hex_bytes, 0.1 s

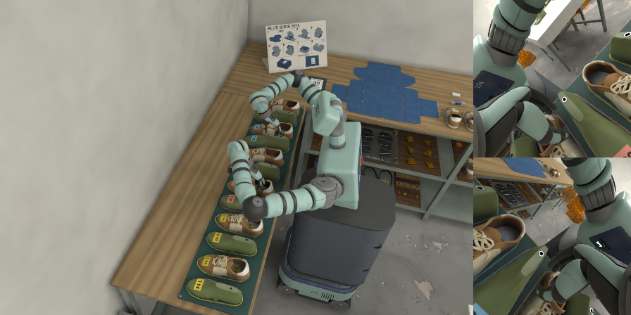R 186 1226 1377, -13 99 3, 95 13 -27, 37, tips 12 15 104, 18 64 105, 4 65 105. L 81 1225 1022, -13 99 4, -95 -13 30, 37, tips 13 -14 105, 18 -64 105, 4 -64 105. Base. Camera 1348, 1 72 70, 100 -1 0

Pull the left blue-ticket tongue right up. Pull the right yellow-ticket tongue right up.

90A8157FE88E8077FF8A380080080080080080080080080090F7E87FC7738017E3898800800800800800800800800800800800800
